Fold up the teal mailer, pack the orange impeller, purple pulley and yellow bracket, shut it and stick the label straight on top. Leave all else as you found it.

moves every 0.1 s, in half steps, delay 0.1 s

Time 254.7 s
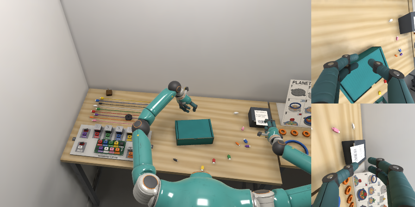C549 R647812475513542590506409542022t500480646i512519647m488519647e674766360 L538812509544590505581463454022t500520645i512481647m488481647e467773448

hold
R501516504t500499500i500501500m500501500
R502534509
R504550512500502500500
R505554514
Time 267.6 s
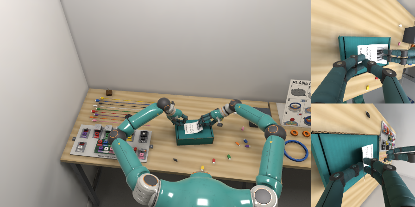C549 R555823489425566497434425499000t500494645i512507646m488508646e625761425 L527817488540591512592460496000t500506645i512497646m488497646e445778442

L526550498496498515500
L512548499
L503540500
L502528499
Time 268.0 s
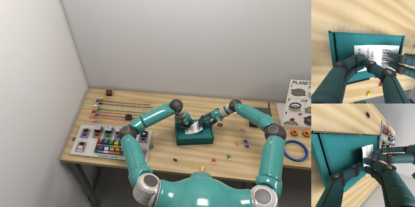C549 R555823489425566497434425499000t500494645i512507646m488508646e625761425 L532827488530595510595470499000t500506645i512497646m488497646e450780444

L502522499
hold
hold
Rt500504498m500493497 L503518500498500501500t500487494i500507497m500507498
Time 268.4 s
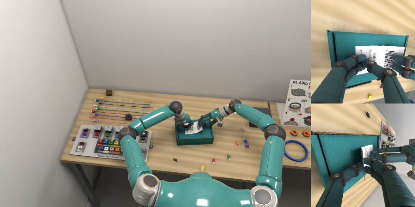C549 R555823489425566497434425499000t500494645i512507646m488508646e625761425 L531828488531594510595469498000t500507645i512499645m488500644e450781444

Lt500477486i500516492m500515493
Lt500471481i500520488m500519489
Rt500503499i500496498m500495498 Lt500473482
Rt500501499i500499499m500499499 L497516500
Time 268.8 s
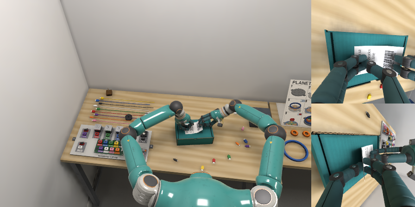C549 R555823489425566497434425499000t500493645i512506646m488507646e625761425 L532828488532594510595468498000t500503643i512501644m488501644e450781444

Rt500499500i500501500m500501500
Rt500498500i500503500m500503500 Lm500517490
Rt500497500i500504500m500504500
Rt500496500i500505500m500505500
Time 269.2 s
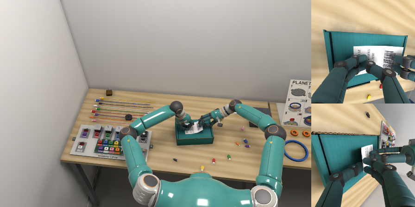C549 R555823489425566497434425499000t500492645i512507646m488508646e625761425 L533829488532594510595468498000t500503643i512501644m488502644e450781444

Rt500491500i500507500m500506500
R504500502t500490501i500506501
R508500501t500491501
R516500501t500494501
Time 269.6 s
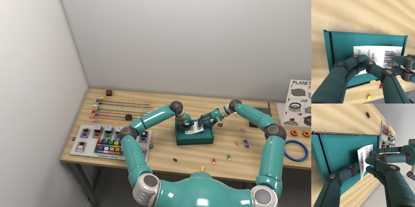C549 R555823489425566497434425499015t500483645i512515646m488515646e626761425 L533829488532594510595468499000t500503643i512501644m488502644e450781444

R521500502
R527500502t500499499
R528498504
R530500503t500501499
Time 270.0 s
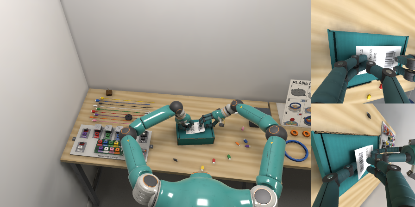C549 R558823488424565497435424499019t500479646i512516647m488515646e627761424 L533829488532594510595468498000t500503643i512501644m488502644e450781444

R535500503t500501499
R537500502t500502500
R527502502500500500500t500503500
R517502502 Lt500476484
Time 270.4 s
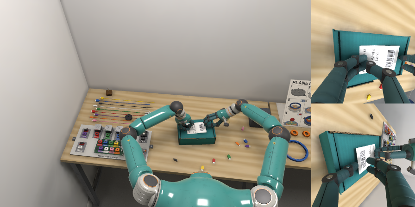C549 R565823489425566498434425499018t500481645i512516647m488515646e630761423 L533829488532594510595468498000t500503643i512501644m488502644e450781444

hold
R498500501
hold
hold
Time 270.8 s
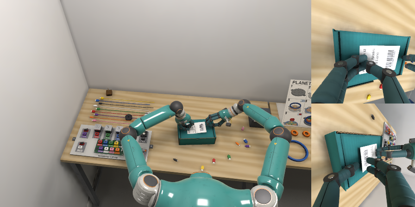C549 R566823489425566498434425499016t500483645i512516647m488515646e631761423 L533829488532594510595468498000t500503643i512501644m488502644e450781444

hold
hold
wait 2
R518488501501502492500t500493500i500507500m500508500 L497496500500502503500
R540474500501504482500t500495500i500505500m500505500 L506480501500504503500
